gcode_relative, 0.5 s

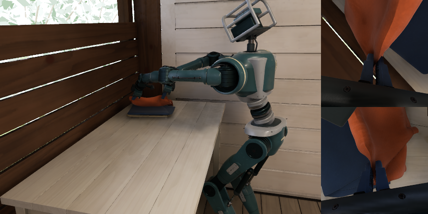R 601 37 914, 54 -12 -83, 50 -75 44, 7. L 760 159 911, 67 -18 -72, -46 67 -59, 7. Base. Camera -569 1464 1395, 62 -73 -29, -77 -64 -3

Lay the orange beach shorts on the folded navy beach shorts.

T1 G91 G1 X-18.1 Y28.9 Z-27.9 A-7.3 B-4.2 C-0.3 S6.5
T2 G91 G1 X-16.8 Y27.0 Z-27.6 A-2.2 B-0.7 C-0.6 S3.8
